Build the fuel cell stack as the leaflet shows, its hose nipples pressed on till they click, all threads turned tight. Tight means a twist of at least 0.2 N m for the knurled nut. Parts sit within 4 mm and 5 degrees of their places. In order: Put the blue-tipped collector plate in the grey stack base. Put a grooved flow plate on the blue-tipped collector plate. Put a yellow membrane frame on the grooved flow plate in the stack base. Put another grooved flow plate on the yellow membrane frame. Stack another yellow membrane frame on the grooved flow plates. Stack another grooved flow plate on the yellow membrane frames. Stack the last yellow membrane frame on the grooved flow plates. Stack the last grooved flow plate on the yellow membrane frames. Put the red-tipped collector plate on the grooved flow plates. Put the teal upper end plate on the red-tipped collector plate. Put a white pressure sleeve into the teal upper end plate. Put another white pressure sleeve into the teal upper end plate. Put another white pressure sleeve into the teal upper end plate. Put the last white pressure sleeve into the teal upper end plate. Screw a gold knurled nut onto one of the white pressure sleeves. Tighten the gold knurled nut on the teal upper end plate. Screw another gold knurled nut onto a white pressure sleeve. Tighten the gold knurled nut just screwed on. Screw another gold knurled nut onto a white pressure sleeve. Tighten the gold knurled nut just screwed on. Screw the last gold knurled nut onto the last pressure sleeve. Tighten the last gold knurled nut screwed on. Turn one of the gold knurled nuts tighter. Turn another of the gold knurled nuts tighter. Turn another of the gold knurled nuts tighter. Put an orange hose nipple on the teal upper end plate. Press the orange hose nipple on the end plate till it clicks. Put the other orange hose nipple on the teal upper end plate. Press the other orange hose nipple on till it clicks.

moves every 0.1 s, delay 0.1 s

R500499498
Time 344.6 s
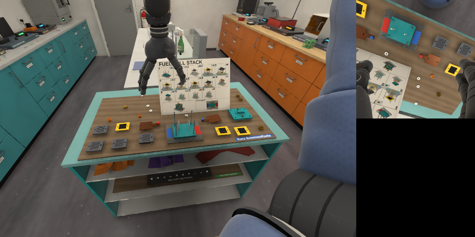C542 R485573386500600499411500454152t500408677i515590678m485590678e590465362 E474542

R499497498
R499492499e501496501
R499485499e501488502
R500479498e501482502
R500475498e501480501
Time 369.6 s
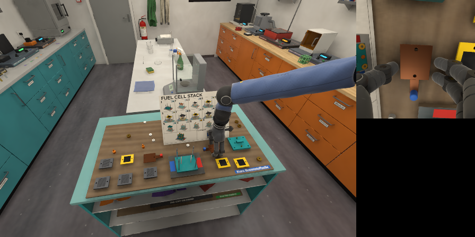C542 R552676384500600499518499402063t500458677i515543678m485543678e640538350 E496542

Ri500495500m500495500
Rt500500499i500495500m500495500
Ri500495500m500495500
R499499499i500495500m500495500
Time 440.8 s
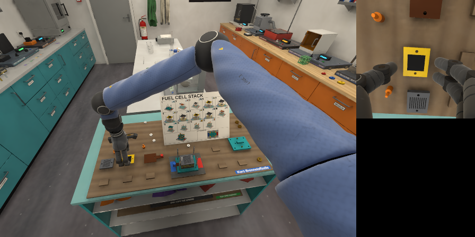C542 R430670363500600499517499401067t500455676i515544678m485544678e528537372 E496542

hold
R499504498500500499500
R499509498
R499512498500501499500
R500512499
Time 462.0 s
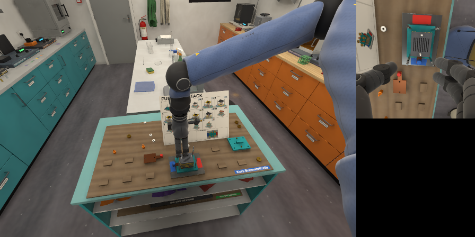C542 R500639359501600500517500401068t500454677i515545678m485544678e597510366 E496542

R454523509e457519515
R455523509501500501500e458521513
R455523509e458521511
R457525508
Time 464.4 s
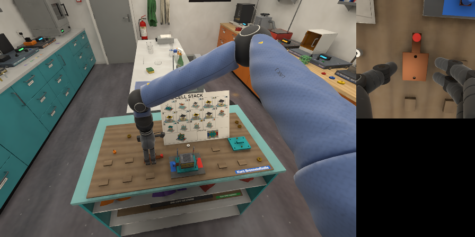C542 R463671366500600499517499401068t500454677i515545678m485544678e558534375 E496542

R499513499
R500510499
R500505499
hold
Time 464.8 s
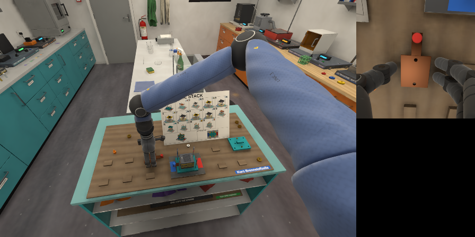C542 R463677366500600500516500401068t500454677i515544678m485544678e557538375 E496542

hold
Rt500504500i500496500m500496500
Rt500505500i500495500m500495500
R499501499t500505500
Rt500505500i500495500m500495500
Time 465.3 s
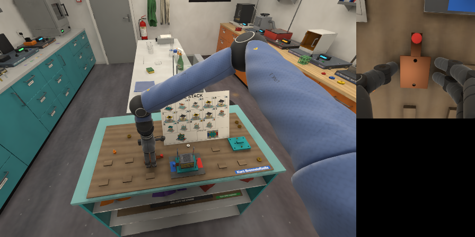C542 R463677366500600499516499401064t500457677i515544678m485544678e557538376 E496542

Rt500505500i500495500m500495500
Rt500499500i500495500m500495500
Rt500498500i500499500m500495500
Rm500495500
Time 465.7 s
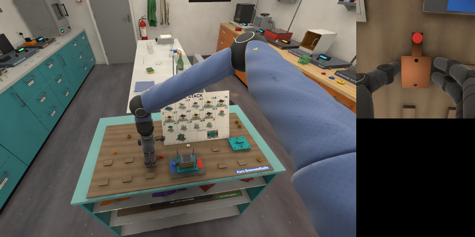C542 R463677366500600499516499401059t500461677i515543678m485542678e557538376 E496542

hold
Rt500501500m500499500
Rt500511498i500492499m500492499
Rt500521495i500484497m500483497
Rt500528491i500477495m500476495
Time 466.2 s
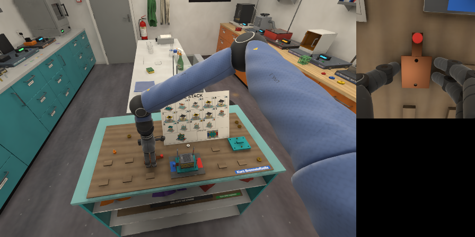C542 R463677366500600499517499401059t500462676i515543678m485542678e557538376 E496542

Rt500522493
Rt500524492i500477495m500475494
hold
hold
R499495500
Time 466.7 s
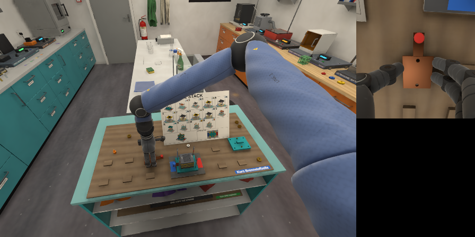C542 R463677366500600499516499401050t500467675i515539678m485540678e557538376 E496542

R499489500
R500479499
R501469498
R504458497
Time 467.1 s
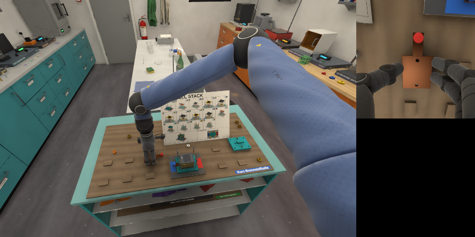C542 R464672366500600500516500401050t500466676i515538678m485539678e558535375 E496542

R509452497e517468495
R520451495e526466493
R529454494499501499500e533467491
R540462492e542472489
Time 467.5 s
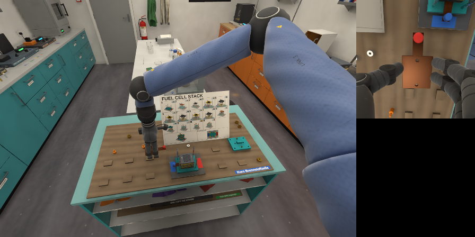C542 R470653365500600500516500401050t500466676i515538678m485539678e566522373 E496542

R546471491499501499500
R552482489499501499500
R554491489
R553497489499501498500e550497487
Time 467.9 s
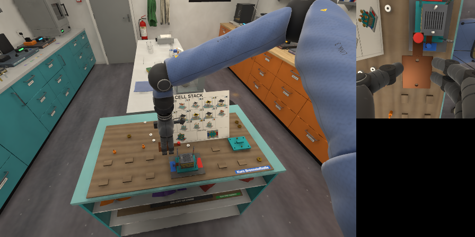C542 R490642362500600499515499401050t500466676i515538678m485539678e585512369 E496542

R549499490e545498486
R541502491e539500487
R532504492499501499500
R519506495
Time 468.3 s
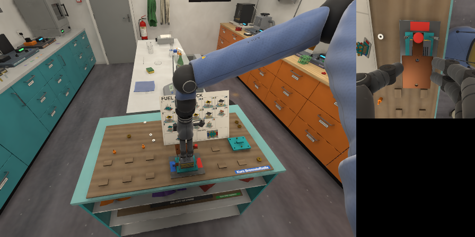C542 R509643358501600499514499401050t500466676i515538678m485539678e604512363 E496542

R508507498
R501504499
R499500499500500499500
hold
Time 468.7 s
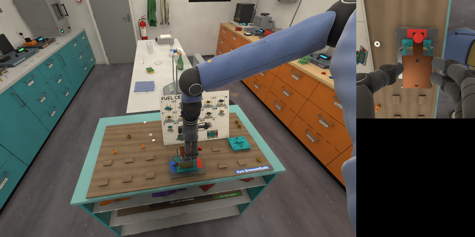C542 R513645358501600498513498401050t500466676i515538678m485539678e609514362 E496542

hold
R499500498
R499502498
R498504498
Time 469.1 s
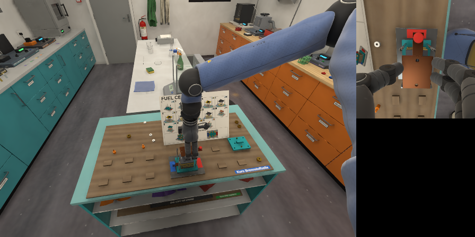C542 R513646358502600498513498401050t500466676i515538678m485539678e609514362 E496542

R498505499501499500500
R498505499
R499504498
R499503498
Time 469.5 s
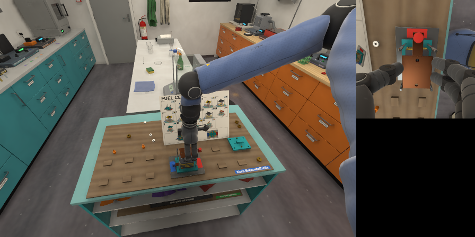C542 R513648357502600499514499401050t500466676i515538678m485539678e608516363 E496542

R499504499
R499504499
R499504499
R499504498
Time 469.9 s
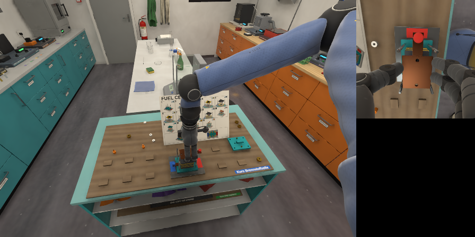C542 R513651357502600499514499401050t500466676i515538678m485539678e608517364 E496542

R499505498501500500500
R499505499
R499504499
R499504499
